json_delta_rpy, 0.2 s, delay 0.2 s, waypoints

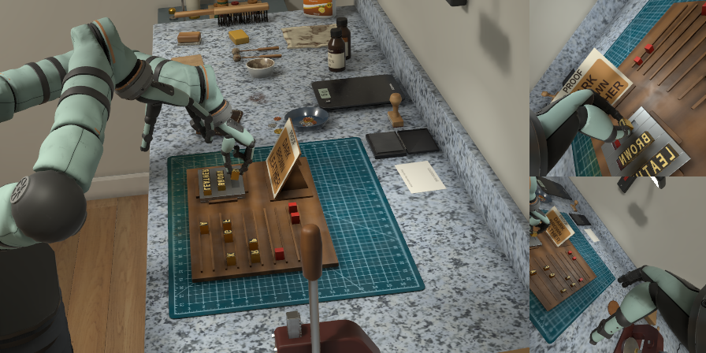R 419 -207 326, 0 0 -100, 100 0 0, 81, tips 13 -10 103, 18 89 104, 3 90 105. L 578 130 66, -21 4 -98, -96 17 21, 3, tips 13 -29 105, 13 -52 106, 5 -37 53. Base. Camera 260 -1457 952, 20 85 -49, 96 -27 -6

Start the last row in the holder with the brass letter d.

{"right": {"position": {"x": 0.0, "y": 0.1, "z": -0.1}}, "left": {"position": {"x": -0.5, "y": -1.0, "z": -9.2}, "grip": 0.00, "thumb": {"thumb_x": 1.9, "thumb_y": -15.3, "thumb_z": -4.9}, "index": {"index_x": 3.2, "index_y": 15.2, "index_z": -5.2}, "middle": {"middle_x": -0.1, "middle_y": 0.0, "middle_z": -0.1}}, "base": {"forward": 0.1, "left": 0.6, "turn_left": 0.0}}
